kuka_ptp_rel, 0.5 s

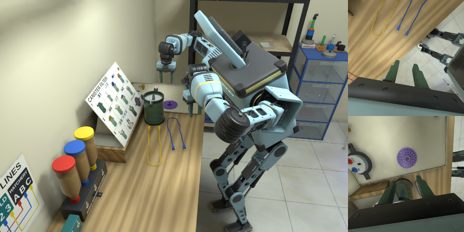R joints -16 99 53 127 -77 95 -21, 367 -384 201, 1 0 -100, -91 42 0, 54. L joints 132 32 -78 121 113 -100 10, 359 102 277, 0 -1 -100, -99 -14 0, 36. Torso joints 417. Base. Camera 740 1054 977, -23 -79 -57, -96 28 0

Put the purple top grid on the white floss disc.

R: PTP_REL {A1 -6.83, A2 -8.68, A3 -10.30, A4 3.68, A5 -15.40, A6 -9.23, A7 -15.12}
